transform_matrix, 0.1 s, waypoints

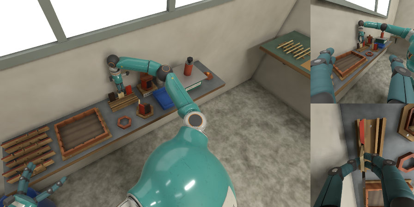R 649 -236 96, 0 1 -100, -94 33 0, 3, tips 0 -10 145, 12 10 146, -12 10 146. L 421 333 250, 34 -94 -7, -94 -34 -4, 126, tips 0 75 145, 12 -74 147, -12 -74 147. Base. Camera -31 224 937, 39 -48 -78, -78 -63 0
right matrix: -0.328 -0.945 0.004 0.649 -0.945 0.328 0.008 -0.236 -0.009 -0.001 -1.000 0.096; gripper: 0.003; thumb: 0.000 -0.010 0.145; index: 0.012 0.010 0.146; middle: -0.012 0.010 0.146
left matrix: -0.013 -0.939 0.344 0.421 -0.079 -0.342 -0.936 0.333 0.997 -0.039 -0.070 0.250; gripper: 0.126; thumb: 0.000 0.075 0.145; index: 0.012 -0.074 0.147; middle: -0.012 -0.074 0.147
base: 0.000 0.000 0.000

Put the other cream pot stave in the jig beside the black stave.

right matrix: -0.329 -0.944 -0.006 0.633 -0.944 0.329 0.007 -0.238 -0.005 0.008 -1.000 0.137; gripper: 0.000; thumb: 0.000 0.020 0.125; index: 0.012 -0.015 0.133; middle: -0.012 -0.014 0.133
left matrix: -0.013 -0.939 0.345 0.421 -0.079 -0.342 -0.936 0.333 0.997 -0.039 -0.070 0.250
base: 0.001 0.000 0.000
